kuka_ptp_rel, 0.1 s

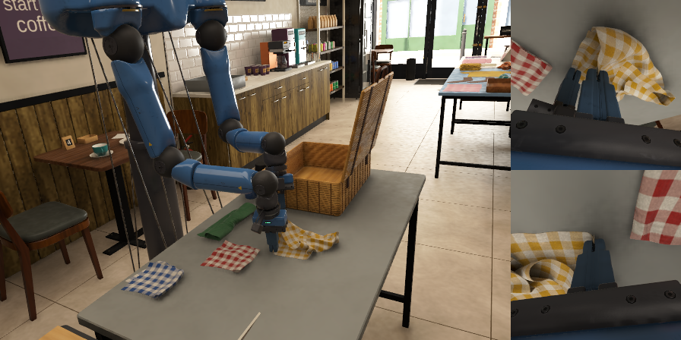R joints -6 9 80 8 -89 -99, 486 -139 815, -1 14 -99, -96 -27 -3, 2. L joints -31 9 91 7 -84 -23, 473 -56 888, 18 -25 -95, 82 57 0, 2. Torso joints 767. Base. Camera 996 -1052 1451, -49 80 -34, 87 49 -7

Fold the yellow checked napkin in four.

R: PTP_REL {A1 0.19, A2 0.13, A3 0.97, A4 0.42, A5 -1.48, A6 0.03}
R: GRIP(0.0)
L: GRIP(0.0)
